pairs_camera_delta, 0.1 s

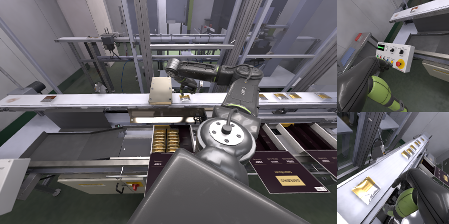R 119 -116 701, 0 64 77, 95 -23 19, 29, tips 15 16 124, 15 78 126, 6 43 74, -10 40 66, -21 39 60. L -497 223 151, 0 71 71, 83 40 -40, 96, tips 15 12 123, 21 -106 124, 4 -106 125, -13 -107 122, -28 -104 102. Base. Head -56 45. Camera 624, 0 -71 -71

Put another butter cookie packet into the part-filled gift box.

R: position x=+3 y=+16 z=+24 rotation rx=-4.0 ry=+5.9 rz=+6.5 grip=+1 index index_x=+0 index_y=+0 index_z=+0 middle middle_x=+0 middle_y=+0 middle_z=-1 ring ring_x=+0 ring_y=+0 ring_z=+0 little little_x=+0 little_y=+0 little_z=+0 | L: position x=+0 y=+0 z=+0 | base forward=+0 left=+0 turn_left=+0.0 | head pan=+0.2 tilt=+0.0
